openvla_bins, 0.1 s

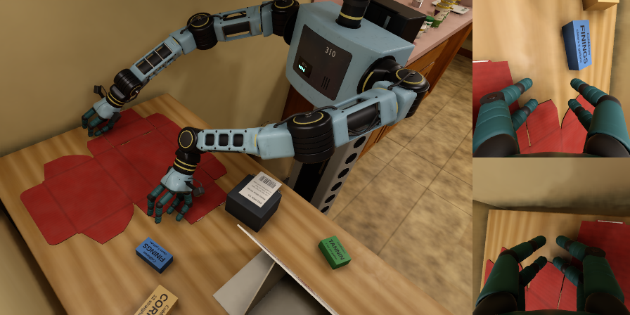R -495 -97 1074, -69 64 35, 39 -9 92, 14, tips 19 -15 131, 19 15 131, -19 10 129, -19 -15 131. L -194 155 855, -39 90 19, -59 -9 -80, 55, tips 19 36 131, 19 -36 131, -19 -30 130, -19 36 131. Base. Camera 1541, 11 -71 -70

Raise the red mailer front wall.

135 122 136 136 137 125 32 128 128 128 128 128 128 128 128 128 128 128 128 135 123 136 137 135 121 127 128 128 128 128 128 128 128 127 128 128 128 128 128 128 128
